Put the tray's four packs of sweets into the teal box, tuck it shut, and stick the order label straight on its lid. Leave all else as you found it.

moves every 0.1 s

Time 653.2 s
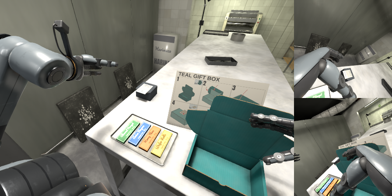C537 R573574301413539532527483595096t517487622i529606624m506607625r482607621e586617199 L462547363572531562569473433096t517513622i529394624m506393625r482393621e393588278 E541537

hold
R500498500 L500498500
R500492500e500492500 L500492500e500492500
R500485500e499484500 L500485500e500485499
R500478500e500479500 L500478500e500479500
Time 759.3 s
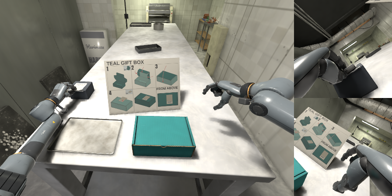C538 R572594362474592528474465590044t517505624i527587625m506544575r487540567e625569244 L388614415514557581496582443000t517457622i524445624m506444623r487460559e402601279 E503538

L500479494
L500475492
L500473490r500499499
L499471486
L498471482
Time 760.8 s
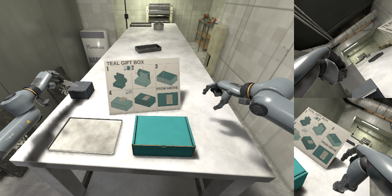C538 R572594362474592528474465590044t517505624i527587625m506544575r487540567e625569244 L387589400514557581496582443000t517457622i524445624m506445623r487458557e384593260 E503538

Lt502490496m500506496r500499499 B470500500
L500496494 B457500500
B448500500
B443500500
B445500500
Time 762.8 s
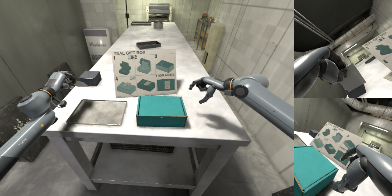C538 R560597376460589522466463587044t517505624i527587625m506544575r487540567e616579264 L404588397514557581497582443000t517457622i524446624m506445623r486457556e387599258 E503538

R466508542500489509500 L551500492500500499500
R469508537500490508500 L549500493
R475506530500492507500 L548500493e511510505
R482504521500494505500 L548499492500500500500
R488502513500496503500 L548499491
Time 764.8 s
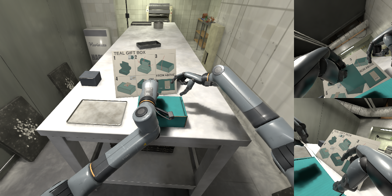C538 R542601397443581511455458579044t517505624i527587625m506544575r487540567e595582287 L509588379514557581500582443000t517457622i524446624m506445623r486457556e437618278 E503538

L535500494e511486520
L524501496500500499500e505487517
L514501497e504492511
L506500498500500500500e502496505
L502499499e501498502
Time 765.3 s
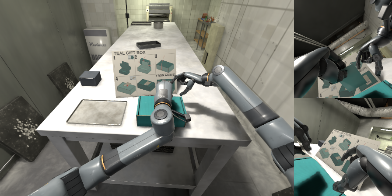C538 R542601397443581511455458579044t517505624i527587625m506544575r487540567e595582287 L523589377514556582501582443000t517458622i524446624m506445623r486457556e441613284 E503538

hold
hold
hold
L500500500
L500502500
L500505499500499500500
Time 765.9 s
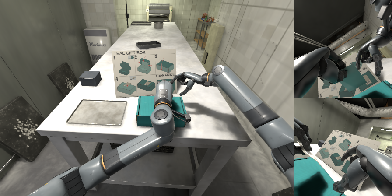C538 R542601397443581511455458579044t517505624i527587625m506544575r487540567e595582287 L523589377514556582501582443000t517458622i524446624m506445623r486457556e441613285 E503538

L500510499500498501500
L500513499
L500514498501499501500
L499513498
R498500500 L499511496
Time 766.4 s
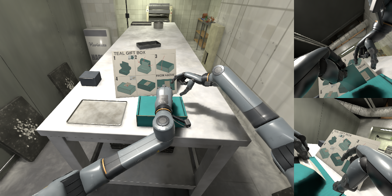C538 R542601397443581511455458579044t517505624i527587625m506544575r487540567e595582287 L523595376511556582501583444000t517458622i524446624m506445623r486457556e441614283 E503538

R495501500 L500509493
R488503499 L500509491
R481505498 L499510491
R477507498 L499511493
R475508499 L500512494
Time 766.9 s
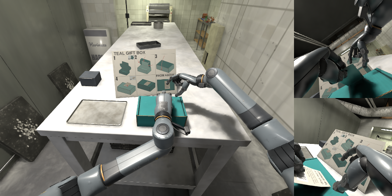C538 R534603397443581511455458579044t517505624i527587625m506544575r487540567e593584287 L523601372511556582501583444000t517458622i524446624m506445623r486457556e439617279 E503538

R474508500 L500513495
R474507500 L500513495e496502498
R476507500 L500511496
R481508500 L499508498
R487509501 L500505498
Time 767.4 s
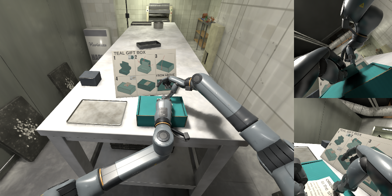C538 R521607397443581511455458579044t517505624i527587625m506544575r487540567e588586289 L522607370511556582501583444000t517458622i524446624m506445623r486457556e438618278 E503538

R494510500
R499509500
R500509499 L500500500i499512495
R499509500
hold
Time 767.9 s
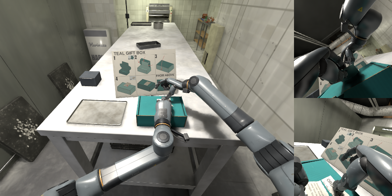C538 R520610398443581511455458579041t519508624i527587625m506544575r487540567e587587290 L522608370511556582501583444000t517458622i524447624m506445623r486457556e437618278 E503538

Rt497497500
Rt497496500
Rt496496500
Rt496495500 Lt501494498i500506498m500503499
Lt499500500i500501500m500501500
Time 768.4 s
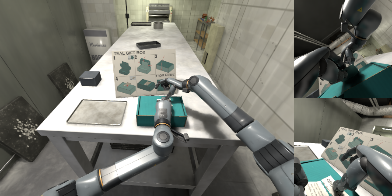C538 R520610398443582511455458579041t518508624i527587625m506544575r487540567e587587290 L522608370511556582501583444000t517458623i524446624m506445623r486457556e438618278 E503538

Lt500501500i500499500m500499500
Rt495494499 Lt500502500i500498500m500498500
Lt500502500i500498500m500497500
Rt495493499 Lt500503500i500497500m500497500
Lt500508500i501494500m500495500r500502504
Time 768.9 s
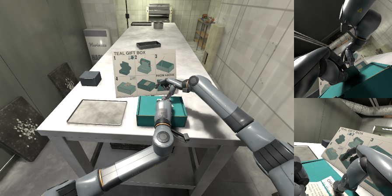C538 R520610398443582511455458579042t517507623i527587625m506544575r487540567e587587290 L523607370511556582501583444002t516462623i524444624m506442623r486457556e438618278 E503538

Lt500509500i501494500m500496501r500503506
Lt501509500m500496501r500502507
Lt501506500m500498501r500501506
Li500499501r500500504
R500509500 L500500500
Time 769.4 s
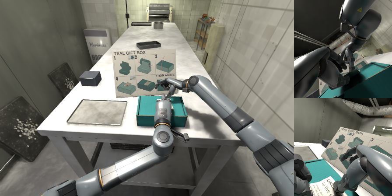C538 R520609398443582511455458579043t517507623i527587625m506544575r487540567e587587290 L522608370511556582501583444018t517473623i525438624m506438624r487460565e438618278 E503538

L501500499i500499500r500500501
L501500498t500499501r500500501
L501500498t500498501
Rt495494499 L500500497t500497500
L500500496499499500500t500497500
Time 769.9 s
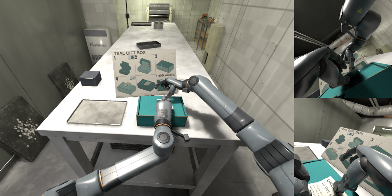C538 R520609398443582511455458579042t517507623i527587625m506544575r487540567e587587290 L522607370511555582501583444019t517472624i525437624m506437624r487460567e438618278 E503538

L501499494
Rt495494500 L501497490t500498499
Rt494495500 L500496484t500498499
L500495482
Rt491500499 L501494483t500498499
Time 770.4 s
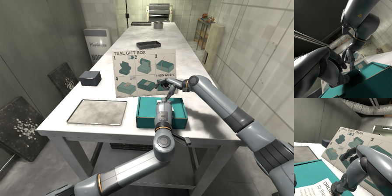C538 R520609397443581510455459579047t520502623i527587625m506544575r487540567e587587290 L522607365510556582501583444017t517470624i525437624m506437624r487460567e437619275 E503538

Rt491501499 L501496488
Rt492500499
hold
Rt493499500
Rt493500500 L500501503t500501500
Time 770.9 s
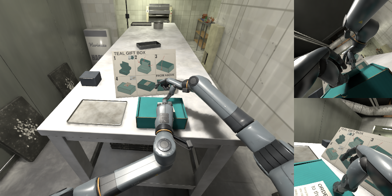C538 R520609398443581511455458579044t517505623i527587625m506544575r487540567e587587290 L522605361510556582501583444015t517468623i525437624m506437624r487460567e437620274 E503538

Rt493501500
hold
L500502504t500501501
L500503505
Rt493501499
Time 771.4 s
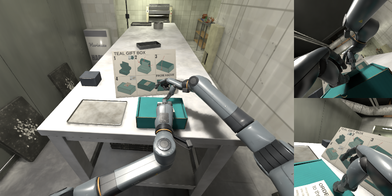C538 R520609398443582511455458579043t517506623i527587625m506544575r487540567e587587291 L522606362510556582501583444016t517470624i525437624m506437624r487460567e437620274 E503538

hold
hold
Rt494501500 Lt500499500
Rt494502500 Li500504500m500504500
hold
R500509503 Li500504500m500504500
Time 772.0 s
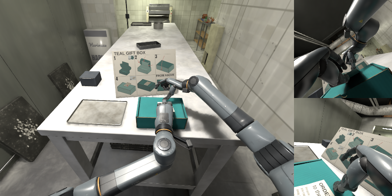C538 R520610398443582511455458579042t517507623i527587625m506544575r487540567e587587290 L522606362510556582501583444013t517469624i525439625m506440624r487460567e437620274 E503538

Li500505500m500504500
Lm500504500
Li500505500m500504500
Li500505500m500504500
Lt500497499i500501500m500499500
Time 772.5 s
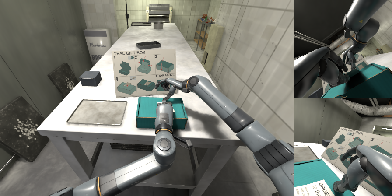C538 R520610398443582511455458579042t517507623i527587625m506544575r487540567e587587291 L522606362510556582501583444007t517469624i524446625m506446624r487460567e437620274 E503538

Lt500493498i500501499m500500499r500500499
Lt501490497i500502498m500502498r500500497
L500500503t501490497i500503498
L500498503500501500500i500502499m500503499r500500497
Rt495501500 L499495504r500500497
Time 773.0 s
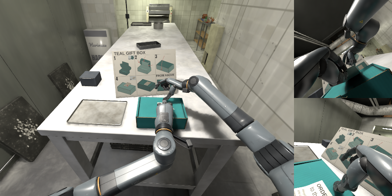C538 R520610398443582511455458579042t517507623i527587625m506544575r487540567e587587290 L522605362511556582501583444000t517461622i524447623m506447623r487460564e437620275 E503538

L499492505500501499500i500503499r500500497
L499490505r500500497
L499489505499501500500r500500497
L499489505499501500500e498496506
L499489505499501499500r500499498
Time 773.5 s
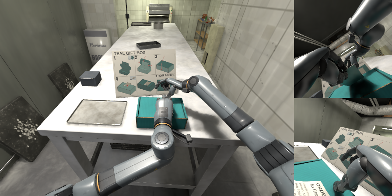C538 R520610398443582511455458579042t517507623i527587625m506544575r487540567e587587291 L522599363513556582501582443000t517461622i524447623m506448623r487460559e437619277 E503538

L499489505500501499500
L499488505500501500500r500499499
R500506502 L499487507499501500500r500499499
R500503502 L500487507r500499499
R501497502e504496500 L500488506r500499499
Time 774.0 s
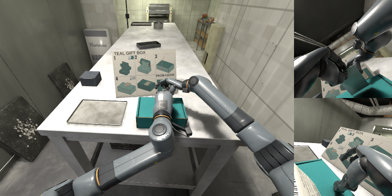C538 R520610397443582511455458579041t516508623i527587625m506544575r487540567e587587290 L522592365515557581500582443000t517461622i524447623m506448623r487458557e437618278 E503538

R503490501 L500490505
R509485499501498501500t500498500 L500493503
R516486496501496500500t504498500 L500497502
R524490495501494500500t504497500 L500499505
R529494496500493500500 L501501509
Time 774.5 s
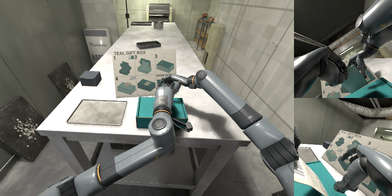C538 R527604396443581509451457576043t515506623i527587625m506544575r487540567e590584289 L522589367514557581500582443000t517461622i524447623m506448623r486457556e439616280 E503538

R531497496500493500500 L501501513
R530496496500493500500 L501501515
R523497496499494500500 L500501512
R515497497500496500500 L500501507
R508498498500498500500 L500500503
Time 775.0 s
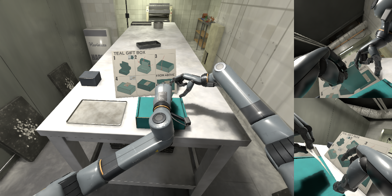C538 R539602394442581503444457571044t516505623i527587625m506544575r487540567e591582289 L522589373514557581500582442000t517461622i524447623m506448623r486457556e440615282 E503538

hold
hold
L499500500t500496499
hold
Lm500502499
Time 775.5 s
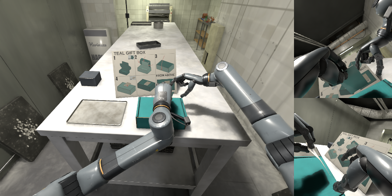C538 R541602394442581502443457570044t516505623i527587625m506544575r487540567e592581289 L522589373514557581500582443000t517461622i524447623m506447623r486457556e440615282 E503538

Lt500495499
L500499498
L500499497i500504499m500503499
hold
hold
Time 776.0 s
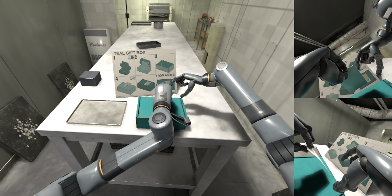C538 R541602394442581502443457570044t516505623i527587625m506544575r487540567e592581289 L522589373514557581500582443000t517461622i524447624m506448623r486457556e440615282 E503538

Lt501494499i500505499m500503499
L501503500500501502500t501494498
L501507500501501504500t501493498m500504499e495498502
L501511499501501504500i500505498e495499501
L500512499e496501499
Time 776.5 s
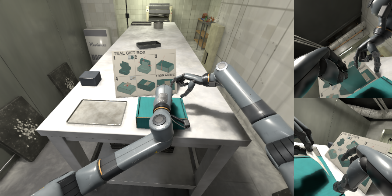C538 R541602394442581502443457570044t516505623i527587625m506544575r487540567e592581289 L522592373513557581496582443000t517461623i524448624m506449624r486457556e438615282 E503538

L500511497499500501500t501492497
L500510494
R498500499 L500510492
R494501499 L499511491
R486503499 L500511492
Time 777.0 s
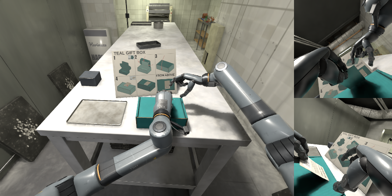C538 R540602393442581502443457570044t516505623i527587625m506544575r487540567e591582289 L522597370512557581495582443000t517461623i524448624m506449624r486457556e437616279 E503538

R479505499 L500512493
R476506499 L499513494
R475506499 L499513495
R475506500e494501503 L500513496
R475506500 L500512496
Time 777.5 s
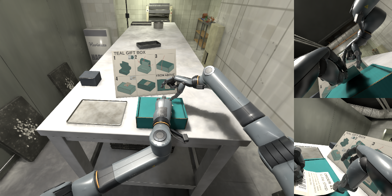C538 R527605393442581502443458570044t516505623i527587625m506544575r487540567e588584290 L522604366512557581495582443000t517461623i524448624m506449624r486457556e436618276 E503538

R477505501 L500510497
R479506501 L500507498
R486506500 L500504499
R494507500
R500508500
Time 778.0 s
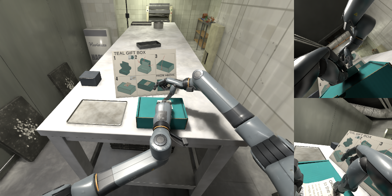C538 R519608393442581502443457570044t516505623i527587625m506544575r487540567e585585292 L522608366513557581495582443000t517461623i524448624m506449624r486457556e435619275 E503538

R501509499
R501509499
R501510499
hold
Rt498495500
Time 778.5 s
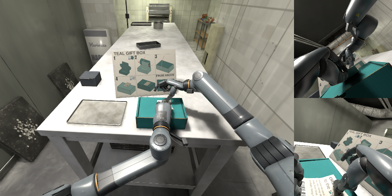C538 R519610394442581502443457570039t519510623i527587625m506544575r487540567e585586292 L522608366512557581495582443000t517461623i524448624m506449624r486457556e435619276 E503538

Rt498494500
Rt497493500
Rt497492500
Rt496491500
Rt496490500
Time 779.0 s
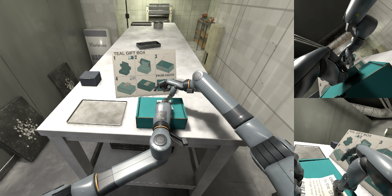C538 R519610394442582502443458570040t519510623i527587625m506544575r487540567e585586292 L522608366512557581495582443000t517461623i524448624m506449624r486457556e435619276 E503538

Rt496490500 L500501502
Rt496489500
Rt496489499
Rt496488499
hold
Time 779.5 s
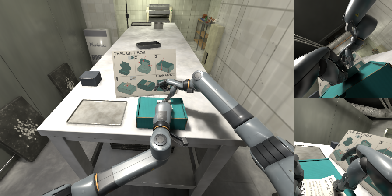C538 R519610394442582502443458570040t518509624i527587625m506544575r487540567e585586292 L522608366512557581495582443000t517461623i524448624m506449624r486457556e435619276 E503538

Rt495487498 Lt500496499i500502499m500502499
Lt499500500i500501500m500501500
Rt495487498 Lt500501500i500499500m500499500
Lt500502500i500498500m500498500
Lt500502500i500497500m500497500
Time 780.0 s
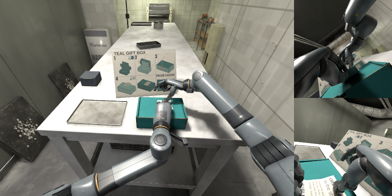C538 R519610394442582502443458570041t517508624i527587625m506544575r487540567e585586292 L522608366512557581495582443000t517463623i524447624m506448624r486457556e435619276 E503538

Lt500503500i500497500m500497500
Lt500508500i501491500m500491500r500501504
Lt500509500r500501505
Rt496488498 Lt499509501m500494501r500501505
Lt499507501m500497501r500501505
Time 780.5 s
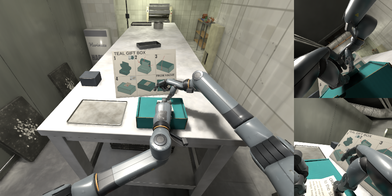C538 R519610394442582502443458570042t517508623i527587625m506544575r487540567e585586292 L522608366512557581495582443018t517472623i525438624m506438624r487458561e435619276 E503538

L500500502499500500500r500501505
Rt496489498 L500499503495500500500
L500498505491500501500t499500500
Rt496490498 L500497506487500501500t499499500r500500501
Rt496491499 L500497506484500500500t499498500e510497507
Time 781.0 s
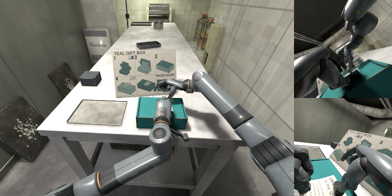C538 R519610394442582502443458570042t517507622i527587625m506544575r487540567e585586292 L522607367512565575495576435022t517476624i525437624m506437625r487459566e438619276 E503538

L500499505483500501500t499498500e508493512
Rt496491499 L500500505482500501500t499498500e506489516
Rt496490499 L500502504482500501500t499498500e503486519
L500502504483500501500e501485521
Rt496489499 L500502504483500501500t500499500e504486519
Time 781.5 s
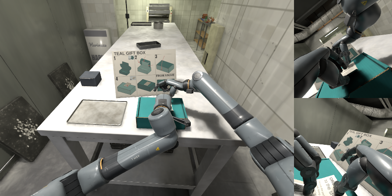C538 R519610394442581502443458570042t517507622i527587625m506544575r487540567e585586292 L522608368511587549494549413019t517472624i525437624m506437625r487459567e441613285 E503538

R500508501500499500500 L500501504485500501500e506488514
L500501503488500500500e504490511
L500501502493500500500
Rt496489498 L500501502497500500500
Lt499499499
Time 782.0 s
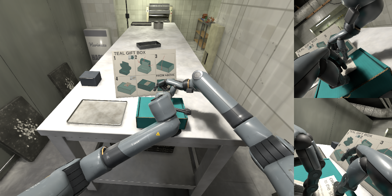C538 R519610394442582501442458570043t517506621i527587625m506544575r487540567e584586292 L522608368511594532494533406018t517472624i525437624m506437625r487459567e443609290 E503538

hold
Rt496489499
Rt496489499
Lt499501500
hold
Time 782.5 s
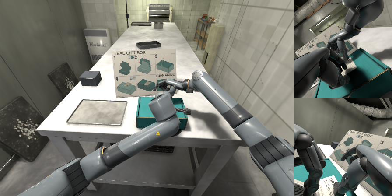C538 R519610394442581502442458570044t517505620i527587625m506544575r487540567e584586292 L522608368511594532494533406017t517471623i525437624m506437625r487459567e443609290 E503538

hold
Rt496489499 L501501499
L501501497t499501501
L500500495
L500500495t500500501
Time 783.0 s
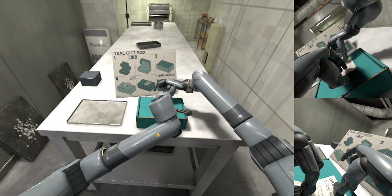C538 R519610394442581501442458570044t517505620i527587625m506544575r487540567e584586292 L522608367511594532494533406018t516472623i525437624m506437625r487459567e443609289 E503538

L500501495t501498500
L501501495t501497500
L500501496
L500501496
L500501496
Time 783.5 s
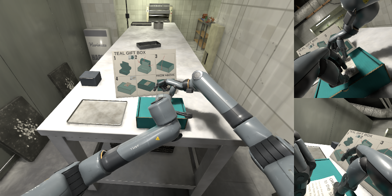C538 R519610394442581502442458570044t517505620i527587625m506544575r487540567e584586292 L522608364511594532494533406016t517470624i525437624m506437625r487459567e442611288 E503538

L501500495
L501501495
L500501495
L500501497
hold
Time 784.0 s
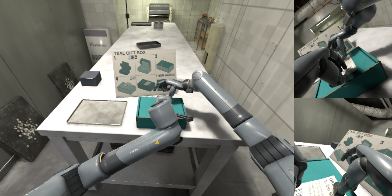C538 R519610394442581502442458570044t517505620i527587625m506544575r487540567e584586292 L522608361511594532494533406016t517469624i525437624m506437625r487459567e442612287 E503538

hold
R502507500 L486496499t500503500i500497501m500498500
R502505499 L470490498t500508500i501491501m500492500e477501496
R502500496 L456486500500502500500t500513500i501487501m500487500
R501496491 L448483503501503499500t500514500i501486500m500486500
